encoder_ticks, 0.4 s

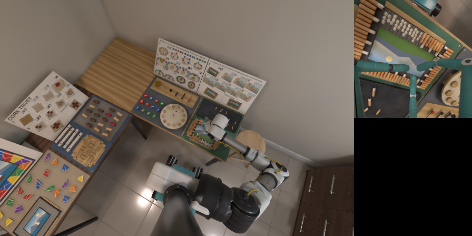R joints 43 38 -80 120 49 -78 -6, 415 -24 30, 3 21 -98, 10 97 21, 18, tips 0 -15 168, 14 8 168, -13 8 167. Torso joints 485. Camera 27 14 1179, 33 15 -93, 39 -92 0
2537,2477,1138,3409,2608,1159,1982,18,0,-15,168,14,8,168,-13,8,167,485

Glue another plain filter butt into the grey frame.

2654,2355,1160,3124,2711,1116,1858,19,0,-15,168,14,8,168,-14,8,167,485
